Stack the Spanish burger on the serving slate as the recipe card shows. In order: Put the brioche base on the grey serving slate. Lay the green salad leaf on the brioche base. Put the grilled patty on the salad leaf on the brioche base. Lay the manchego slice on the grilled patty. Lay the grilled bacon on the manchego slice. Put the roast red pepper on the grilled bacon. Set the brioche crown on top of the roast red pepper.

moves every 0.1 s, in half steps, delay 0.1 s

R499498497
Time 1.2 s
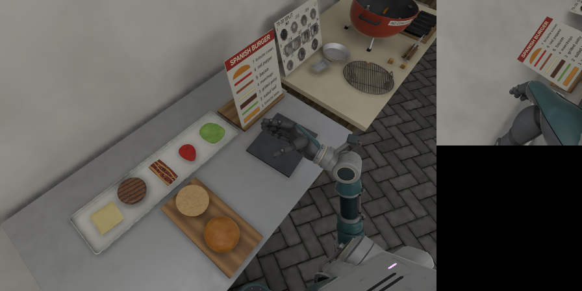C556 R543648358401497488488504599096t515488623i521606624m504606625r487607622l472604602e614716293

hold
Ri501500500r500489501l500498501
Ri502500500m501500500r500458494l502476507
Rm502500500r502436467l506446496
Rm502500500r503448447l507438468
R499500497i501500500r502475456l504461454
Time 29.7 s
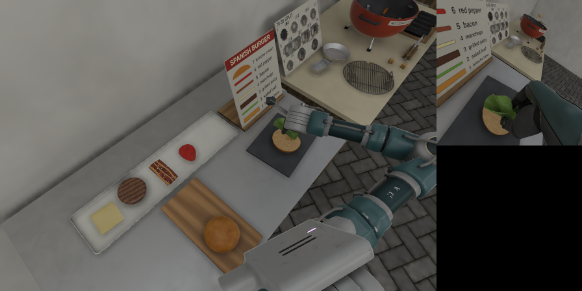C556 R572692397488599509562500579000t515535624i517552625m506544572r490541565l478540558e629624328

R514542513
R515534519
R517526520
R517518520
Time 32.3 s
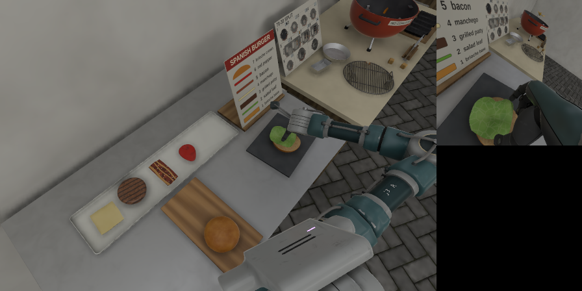C556 R577698403488599510562500578048t515504624i515589625m506544574r490540566l479540559e629623328

R512450486511500514500
R517450484514500518500
R520458483514500518500
R516470486512500517500
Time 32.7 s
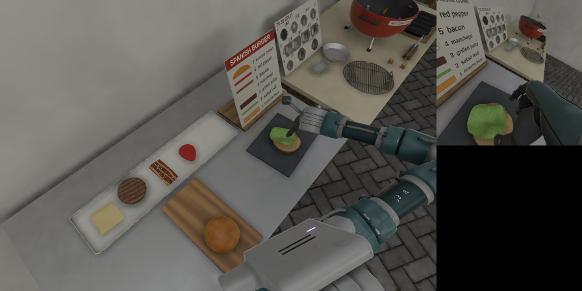C556 R580688401478596518562500578048t515504624i515589625m506544574r490540566l479540559e632615317

R509484491
hold
hold
R496500498
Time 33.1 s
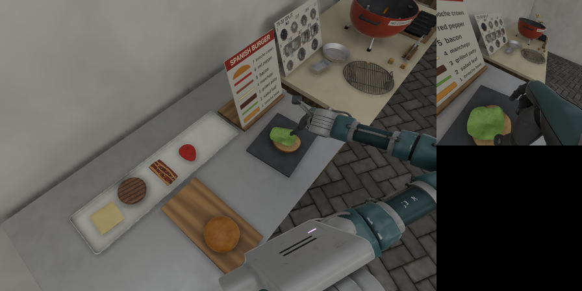C556 R581686400473594521562500578048t515504624i515589625m506544574r490540566l479540559e633613313

hold
R499500497502500501500t500503500i500498500
R496516505505500504500t500508500i500492500
R490538511509500509500t500513500i500488500
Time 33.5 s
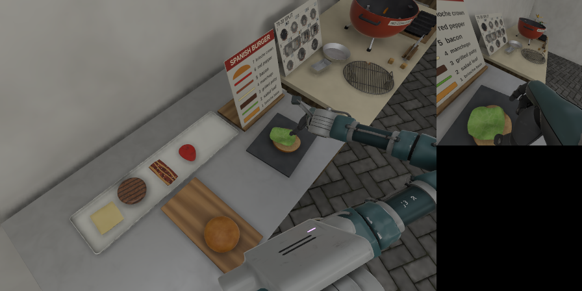C556 R581687400472593522562500578044t515507624i515587625m506544574r490540566l479540559e633614314

R486554515511500514500t500512500i500488500
R486558515511500514500t500504500i500496500r500500499
R486560511510500512500t500498500i500499500
R488560510509500509500t500501500i500498500
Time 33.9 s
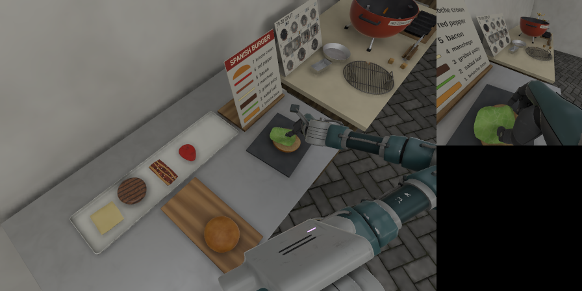C556 R578699404464589529562500578030t515516624i515577625m506544574r490540566l479540559e633620318

R493554505505500507500t500503500i500497500
R495542502t500504500
R498524499502500501500t500507499i501492499m500500499
Rt500500501i500499500m500500501
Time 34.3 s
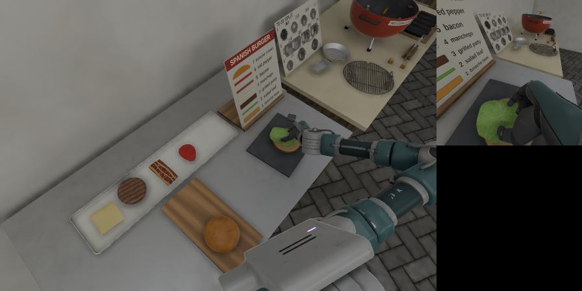C556 R577708405461587531562500578025t515519624i515574625m506544574r490540566l479540559e632624322

R499500497t500503500i500496500m499500500
Rt501508499i501492499m500500498r500501498l500500498
Rm500500497r500500497
Rt500506499i500494499m500500497l500500497
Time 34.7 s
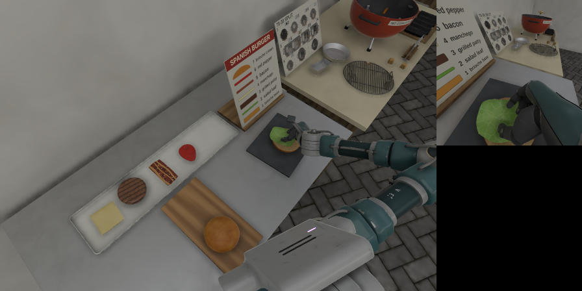C556 R577708405461587531562500578013t516526623i516565624m506544572r490540564l479540558e632624322

Rt499501500i499500500m500500497r500500497
R499500497t499499501m500500497r500500497l500500498
R499504497r500501498
R499506497i500501501r500501500
R499506497m500500501r500501501l500500501
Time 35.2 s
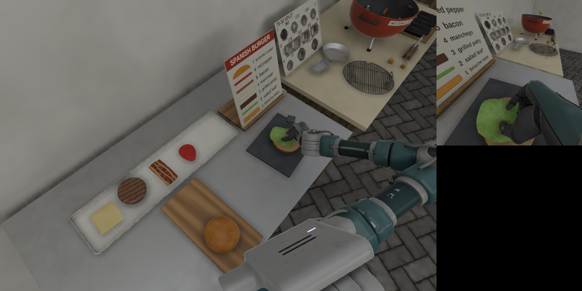C556 R577709405461587531562500578013t515527624i515565624m506544568r490540561l478540555e632625323

R499506497m500500502r500500502
R501506498i500499500m500500503r500500502l501500502
R500506500
R499506497m500500502r500500502
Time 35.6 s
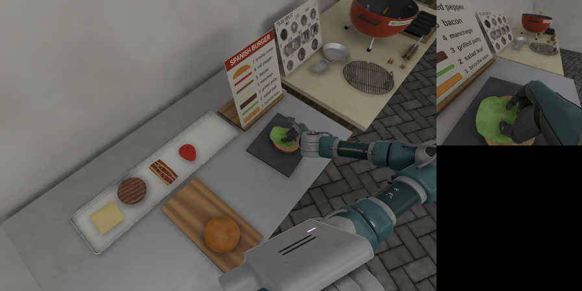C556 R577710405461587531562500578013t515527624i516566625m506543571r490541563l479540557e632625323

R499508497l500500501
R499508497
R498496499m500500501
hold
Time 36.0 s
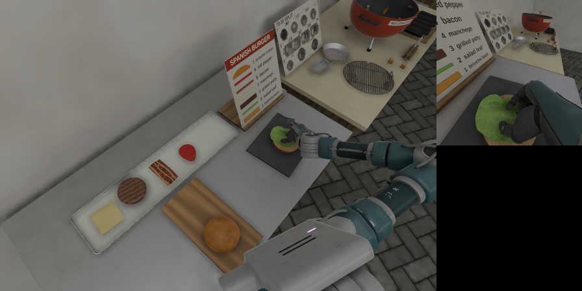C556 R577712405461587531562500578013t515527624i516565625m506543572r490541564l479540558e632626324

hold
hold
hold
hold
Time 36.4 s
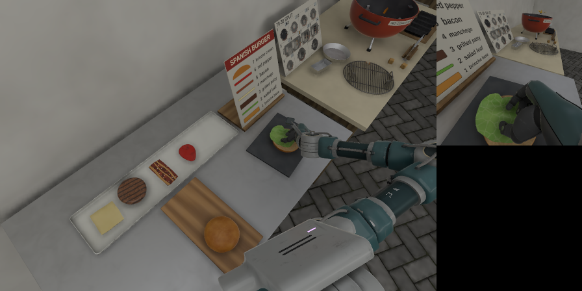C556 R577711405461587531562500578013t515527624i516565625m506543572r490541564l479540558e632625323

R501502498
R502504496
R504502493
R506500487
R510500485l500500501
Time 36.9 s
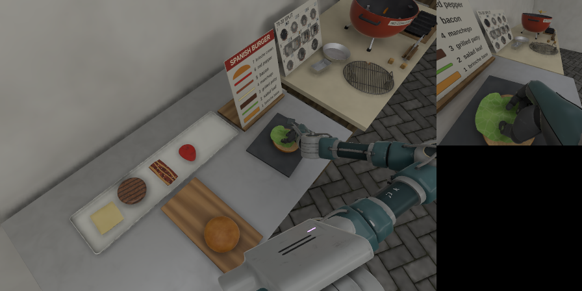C556 R578711404461587531562500578013t516527624i516565625m506543572r490541564l479540558e632625323

R511500483
R509500482
R510496485
R505482489
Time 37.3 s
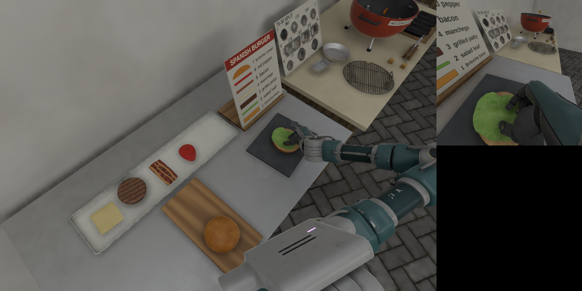C556 R580711401461587531562500578012t516527624i516565625m506543572r490541564l478540559e633623320

R501466494
R499448497
R500436500t500497500i500504500m500500502r500500502l500499501
R498438499t500492500i500509500
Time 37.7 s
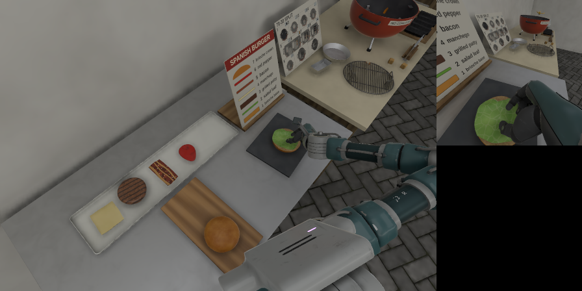C556 R580702401461587531562500578013t515527624i516566625m506543573r490541565l478539559e634618316

R499450497i499509500
R499472497
R498488499
hold
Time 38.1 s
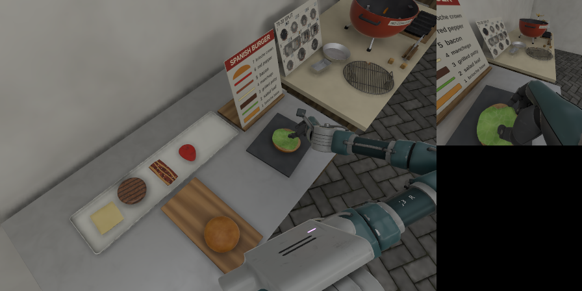C556 R580695401461587531562500578025t515519624i515574625m506543574r490541566l478539560e634615313

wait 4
R498500499
hold
hold
hold
Rt500498501i500503501
Rt500486502i501513500m499504512r499500503l501500501
Rt499468497i501532494m497527534r498509528l501500515
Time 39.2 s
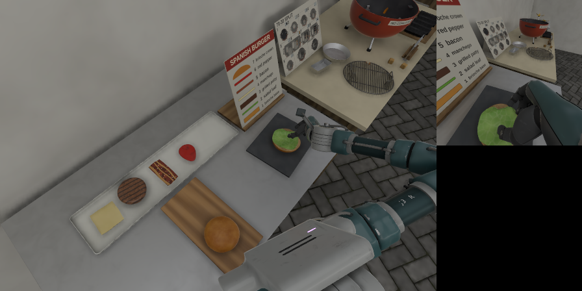C556 R580695401461587531562500578027t515518625i515576626m506543575r490541566l478539560e634615313

Rt499455488i505547484m497565539r495543547l497521541
Rt501459482i505538485m499579521r497575539l490560540
Rt500475485m500559502r497575514l490584509
Rt500489490i502510493r502548495l493567485
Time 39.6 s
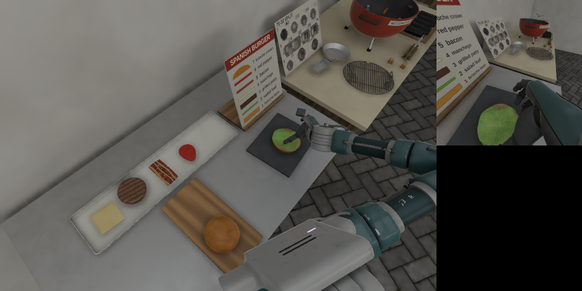C556 R580695401461587531562500578096t515470613i519623612m504612615r486593616l473574606e634615313

Ri501505496m500511495r502523491
Rt500498498r501511494l500509490
R487492494502498501500t500505505i501494506m500497504r500498503l503495505
R469478487501496503500t500511509i500489509m500492507r500495504l503495505
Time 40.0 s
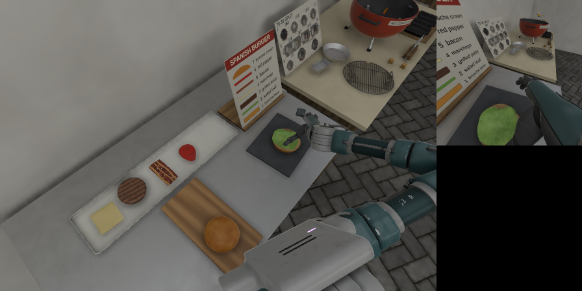C556 R580695401461587531562500578096t515464607i521630607m504630609r487629606l469624585e634615313

R446474478504490506500t500506506i500499500m500499500r500495504l502497504
R424482469510484512500t500506504i500497501m500498501r500495504l501497503
R408498464513478515500t500500499i500497502m500496503
R401510465512478517500t500500499i500497503m500496504
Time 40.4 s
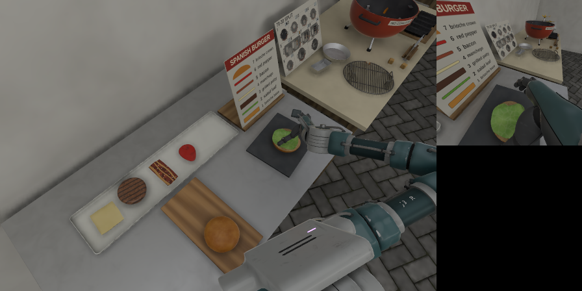C556 R567691396453583531555499583096t515473614i521624612m504625612r487622612l472617592e635618314

R398518468509478518500t501500500i500497503m500496504
R394522471508480515500t500501501i500498502
R395522473505482512500t500501501
R393522477505484509500t500501501
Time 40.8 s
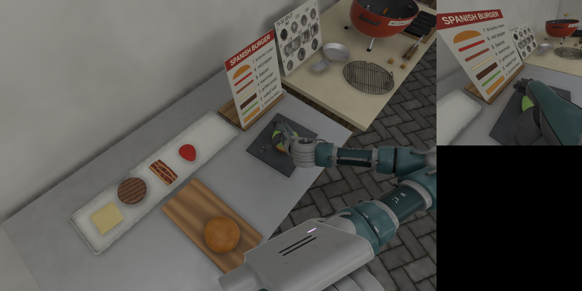C556 R546695390440575529542499591096t515473615i521619616m504620617r487620614l472615594e632628324

R393520477504486506500t500505503i500496502m500497501
R391518478502488505500t500501501i500500499m500499500
R391516478501490503500
R392514479500492500500t500498499i500502499
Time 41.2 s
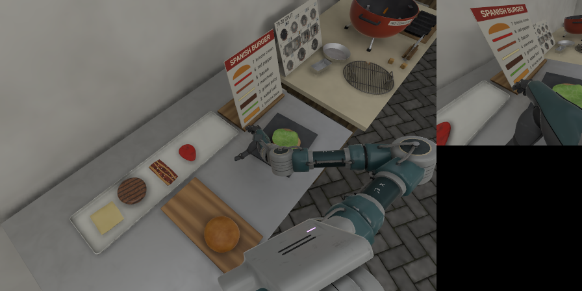C556 R524699386435572524533499594096t515476616i521617617m504618618r487620614l472615594e622641339

R393510477501492498500m500501500
R392508476500494496500
R391506473501494494500
R391504473499496493500e395554551
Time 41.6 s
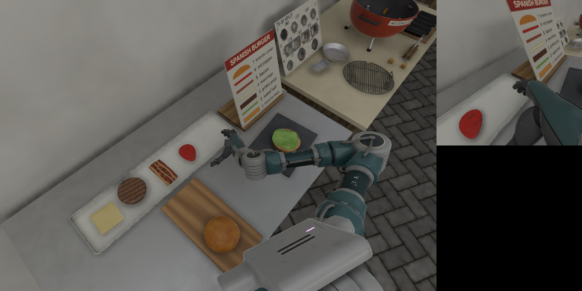C556 R501701382435573521528498596096t515475616i521619616m504619618r487620614l472615594e604656353

R392500470497496492500e387540545
R391496467498496490500
R394492462498498486500
R396486458497500483500
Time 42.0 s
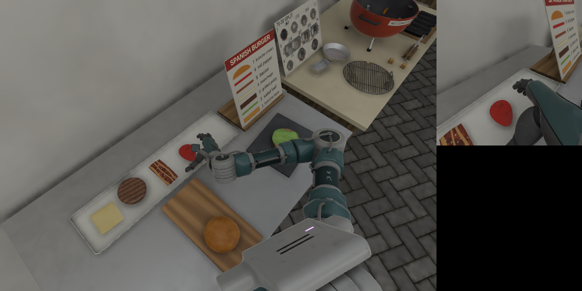C556 R479701376439578518525498597096t515475616i521619616m504619618r487620614l472615594e578664361

R399480453495502482500e360508514
R401476447496502480500
R404472442495504478500
R406472436494506475500
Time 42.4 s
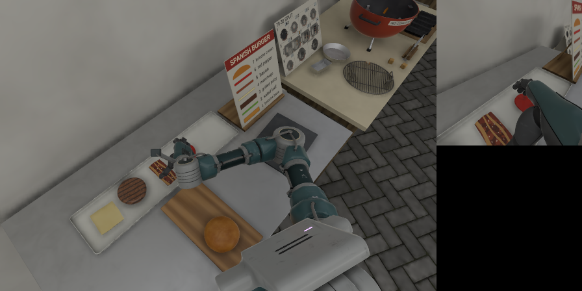C556 R459698367451586516526497596096t515475616i521619616m504619618r487620614l472615594e548665362

R411478432493506472500e356482467
R413488428492506471500e362464459
R420508432493506474500e379450456
R432530444494504479500e403454457
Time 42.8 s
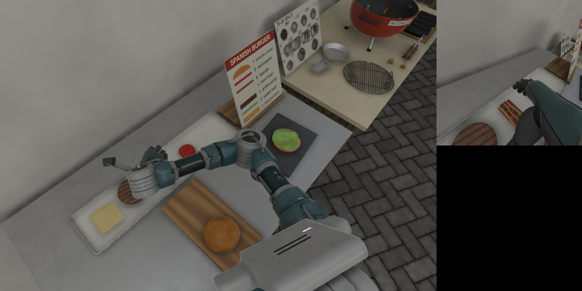C556 R440695353469594513530497595096t515475616i521619616m504619618r487620614l472615594e520659354

R452544461497502488500e434470466
R470544479498500495500e462488477
R485532490499500497500
R495516496
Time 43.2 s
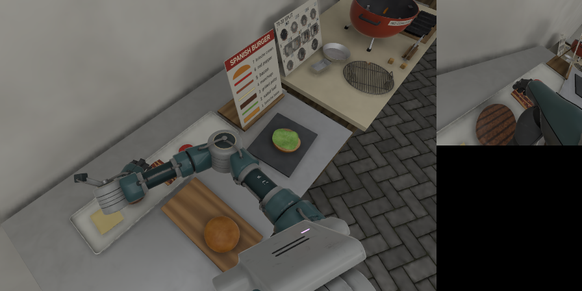C556 R432703346478597511531496595096t515475616i521619616m504619618r487620614l472615594e510655349

hold
hold
hold
hold
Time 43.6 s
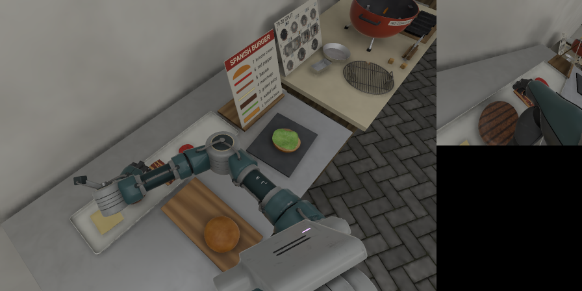C556 R431705346478597511531496595096t515475616i521619616m504619618r487620614l472615594e510656349

R501516498
R500534500
R500544500
R497542501
R496534500
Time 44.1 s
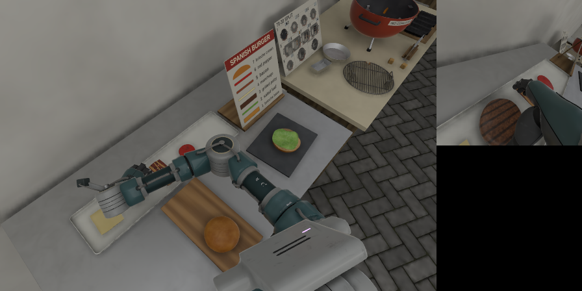C556 R431711346478597511531497595096t515475616i521619616m504619618r487620614l472615594e510660348

R496524498
R497512496
hold
R501500498
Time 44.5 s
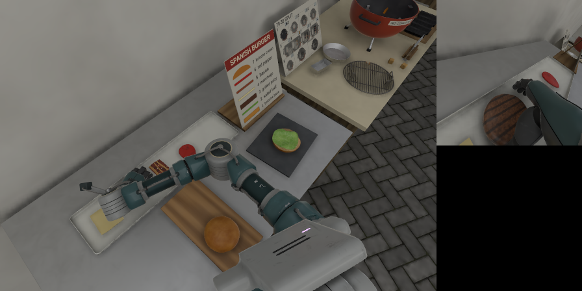C556 R430716347478597511531496595096t515475616i521619616m504619618r487620614l472615594e510662347

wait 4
R502498496
hold
hold
hold
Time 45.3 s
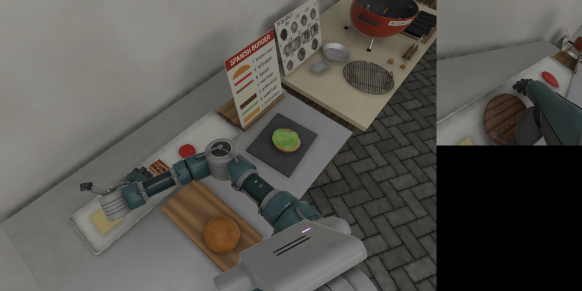C556 R431716347478597511531496595096t515475616i521619616m504619618r487620614l472615594e510662347

Rt500505503i500494504m500494504r500494504l500495504
Rt500512507i500489507m500488507r500488507l500490508
Ri500488508m500487507r500487507l500489508
Ri500487506m500487504r500487504l500490506
Rt500509503i500486503m500488502r500489502l500491505
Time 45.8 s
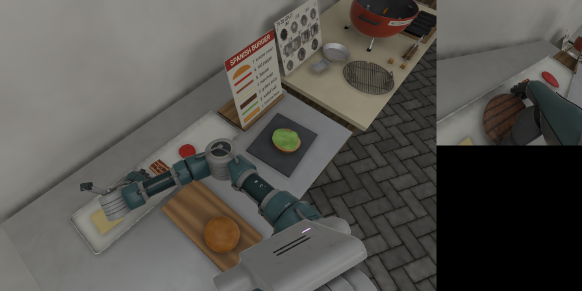C556 R431716347478597511531496595096t515486622i521606624m504606625r487606621l472603603e510662347

Rt500512502m500489500r500494501
Rt500506502i500501500m500499501r500496500l500498501
Rt500514504i500497502m500498501r500497500
Rt500524504i500488502m500491501r500495500l500498501
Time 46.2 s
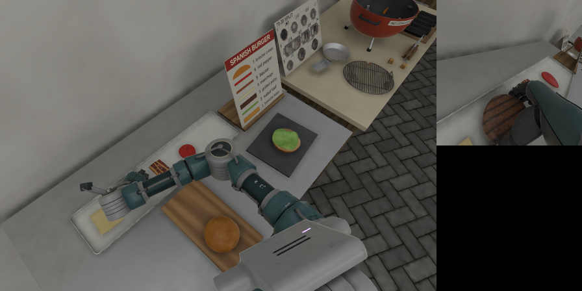C556 R431716347478597511531496595096t515489624i521602625m504603625r488599622l472598606e510662347

Rt500525503m500489500r500494500l500497502
Rr500495500
hold
R501496498
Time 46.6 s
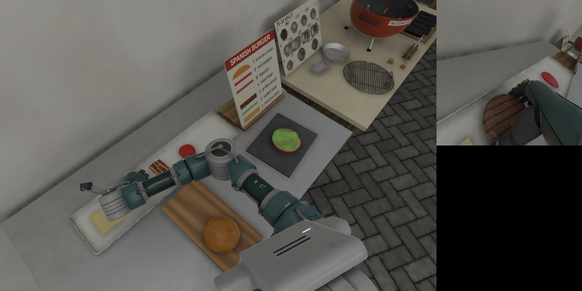C556 R431716347478597511531496595092t516493624i521599625m504601625r487597621l473593608e510662347

R501486498
R503472499
R504460500e503476508
R511452501e507470512
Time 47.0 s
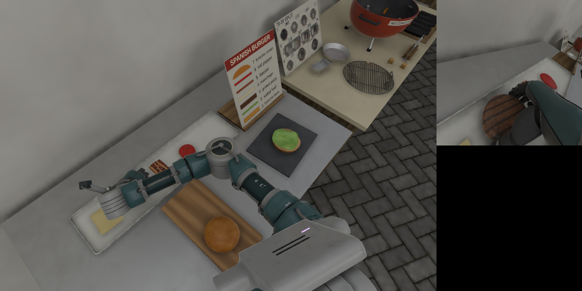C556 R431711347478597511531497595091t516494624i521599625m504600625r487597621l473593608e510659348

R516446503
R522448506
R525456508e520472519
R520470505e515474514
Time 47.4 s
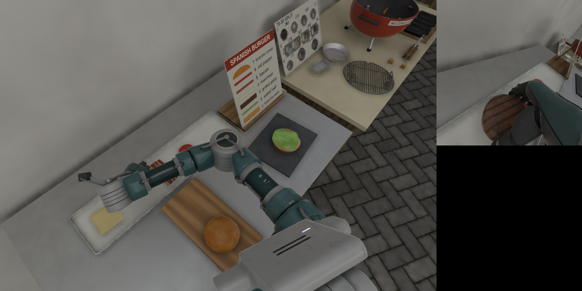C556 R435702349478597511531497595091t516494624i521599625m504600625r487597621l473593608e514654352

R511484501500500500500e507482508
hold
hold
R499498497
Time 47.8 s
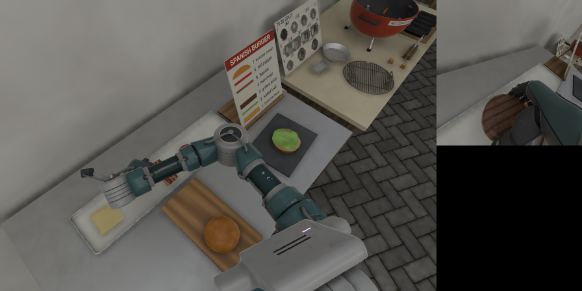C556 R437700349478597511531497595091t516494624i521599625m504600625r487597621l473593608e515651353

R510492503e508490506
R529480510e523462518
R555472520500502500500e547440532
R577474529500504500500e566450539
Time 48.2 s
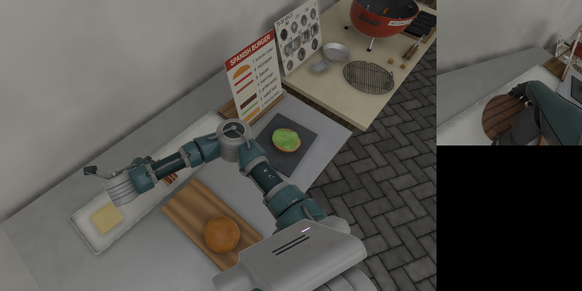C556 R442697351478597511532497595091t516494624i521599625m504600625r487596621l473593608e520645356

R592482534500504500500e584474539
R598488537500504500500
R600494538
R601500538501504498500
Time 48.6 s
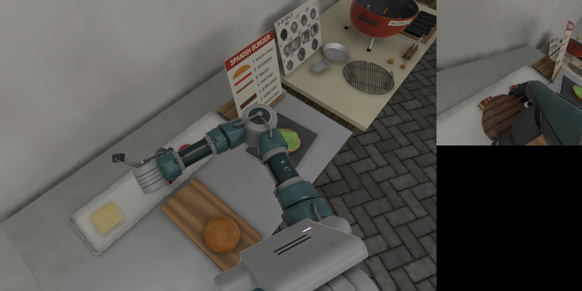C556 R462694359478597511534497594091t515494624i521599625m504600625r487596621l473593608e539641364

R601500538501504498500e606498521
R601502538501504498500e607494512
R600502538500504500500e611496505
R601504538500504500500e615498496
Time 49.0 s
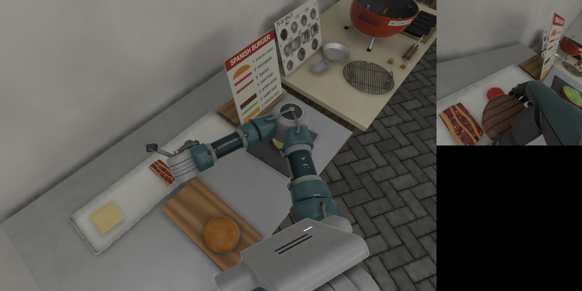C556 R483695368478597512537497593091t515494624i521599625m504600625r487596621l473593608e561641366

R601502538498504499500e619500489
R601502538499504497500e616500481
R600502538501504498500e613502473
R600504538503504499500e614502462
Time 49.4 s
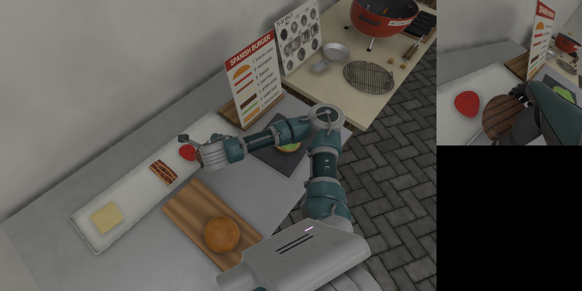C556 R504696376479597512539497592091t515494624i521599625m504600625r487596621l473593608e585641362

R601504538500504500500e614504453
R601504538500504500500
R601502538501504498500
R601502538501504498500
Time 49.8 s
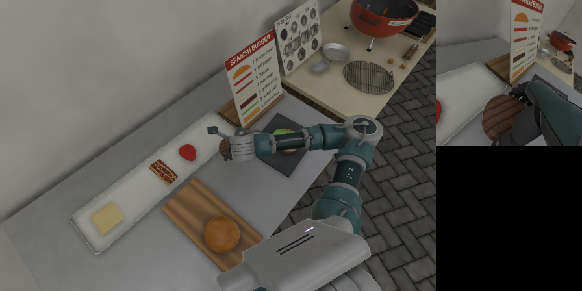C556 R526697384479597513541497591091t515494624i521599625m504600625r487596621l473593608e607642352

R601502538502504501500
R601502538502504501500
R601502538501504498500
R601502540501504498500
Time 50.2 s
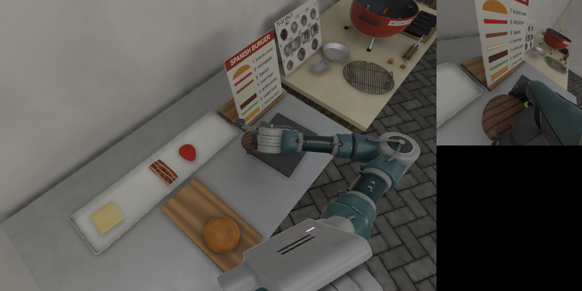C556 R547698393480597513544497590091t515494624i521599625m504600625r487596621l473593608e624642337

R601508538500504500500
R600514536500504500500
R594520535502504501500
R583530531502504501500
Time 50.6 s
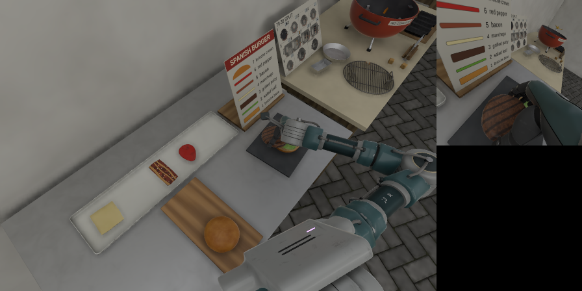C556 R567701401480597514546497589091t515494624i521599625m504600625r487596621l473593608e633641325

R565536523e516502477
R542536514501502498500e508502488
R522524506e504502497
R508512502
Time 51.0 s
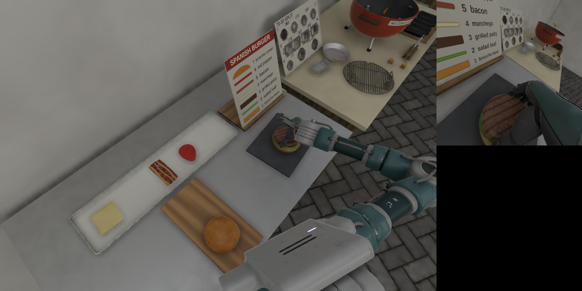C556 R577708405480597514547497588091t515494624i521599625m504600625r487596621l473593608e635641321

hold
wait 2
Rt500517502i499492501m500494500r500499500l500503499
R499496497t500503501i500502499m500503499r500508499l500509496
Rt500489496i500513495m500513496r500517496l499517490
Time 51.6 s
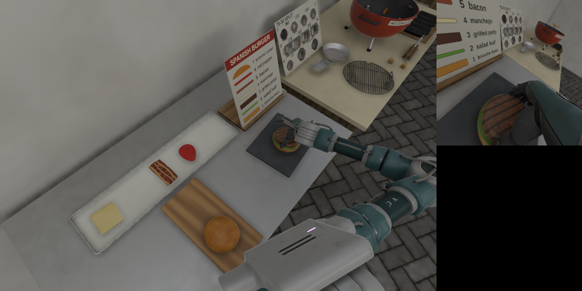C556 R577709405480597515547496588091t515494624i521599625m504601625r487597621l473595607e635641321

Rt500484493i500515493m500515495r500518495l500514491
Rt500484492i500514493m500513495r500513495
R499496497t500491495i500507496m500506497l500505496
R499486497i500502499
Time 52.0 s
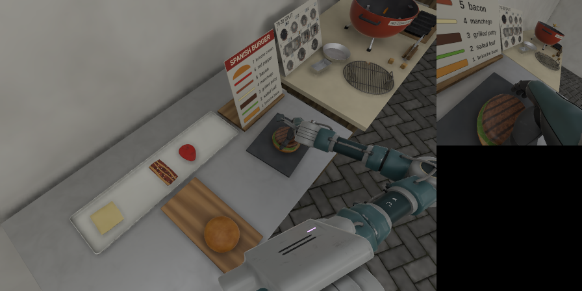C556 R577708405480597515547496588096t515478618i521615618m504617620r487616616l473607600e635641321

R501474498499500502500t501500500m500499500
R502460496502500505500t500501501
R505450494504500506500
R512446488507500512500t499500500l499504497
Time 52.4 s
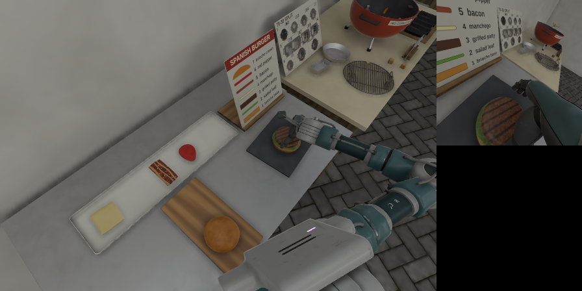C556 R578703405478596515547497588096t516478617i521616618m504616619r487617615l473608600e636641318

R520448486510500520500
R522462486513498524500e526510437
R519476489511498519500l499504497e517512446
R511490492505500512500
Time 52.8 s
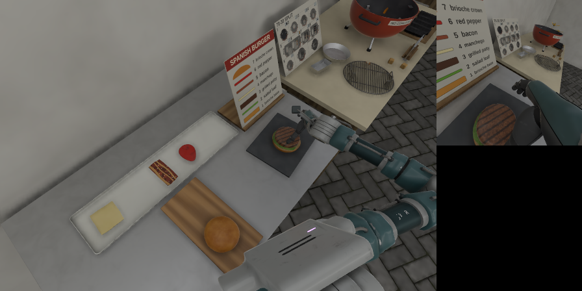C556 R581694403466591522547497588096t515478617i521616618m504616619r487617615l473609599e641642306

R502496496502500505500
Rl499503498
hold
hold
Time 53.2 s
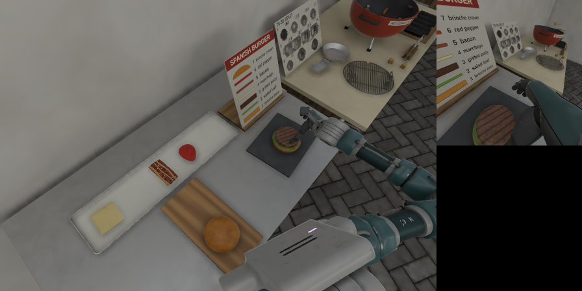C556 R582693402462590523547497588096t515478617i521616618m504616619r487617615l472612597e641642305

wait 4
Ri500499501m500499501
Rt500502502i498497503m500481502r500491503l500499501
Rt500506504i496494504m501448491r500458501l501479510
R497498501t500509505i495491505m502434467r501433480l505444505
